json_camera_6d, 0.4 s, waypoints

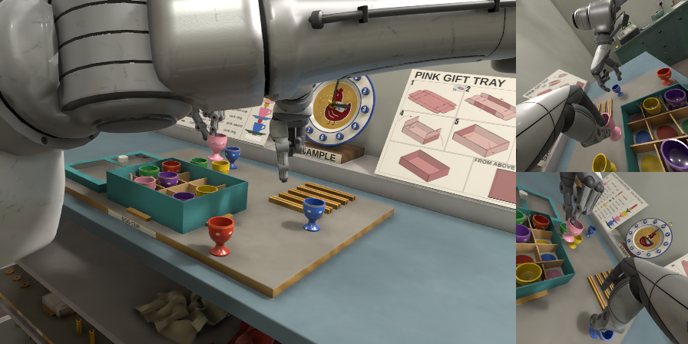R 47 -6 794, -1 96 28, 9 -28 95, 32, tips 13 18 134, 16 84 135, 7 47 80, -11 43 71. L -106 -85 909, 14 97 22, -93 5 36, 0, tips 17 -43 134, 18 -57 135, 7 -49 68, -11 -46 60. Camera 349, 7 -95 -29
{"right": {"position": [0.047, -0.006, 0.794], "rotation": [-0.996, -0.033, 0.088, 0.094, -0.282, 0.955], "gripper": 0.032, "thumb": [0.013, 0.018, 0.134], "index": [0.016, 0.084, 0.135], "middle": [0.007, 0.047, 0.080], "ring": [-0.011, 0.043, 0.071]}, "left": {"position": [-0.106, -0.085, 0.909], "rotation": [-0.342, 0.252, -0.905, -0.930, 0.050, 0.365], "gripper": 0.000, "thumb": [0.017, -0.043, 0.134], "index": [0.018, -0.057, 0.135], "middle": [0.007, -0.049, 0.068], "ring": [-0.011, -0.046, 0.060]}}

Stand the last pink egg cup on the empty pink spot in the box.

{"right": {"position": [0.106, 0.023, 0.783], "rotation": [-0.989, -0.030, 0.142, 0.145, -0.276, 0.950], "gripper": 0.032, "thumb": [0.014, 0.018, 0.134], "index": [0.016, 0.084, 0.135], "middle": [0.006, 0.047, 0.080], "ring": [-0.011, 0.044, 0.071]}, "left": {"position": [-0.076, -0.049, 0.840], "rotation": [-0.399, 0.241, -0.885, -0.906, 0.042, 0.420], "gripper": 0.000, "thumb": [0.018, -0.054, 0.130], "index": [0.020, -0.045, 0.131], "middle": [0.007, -0.049, 0.067], "ring": [-0.011, -0.045, 0.061]}}
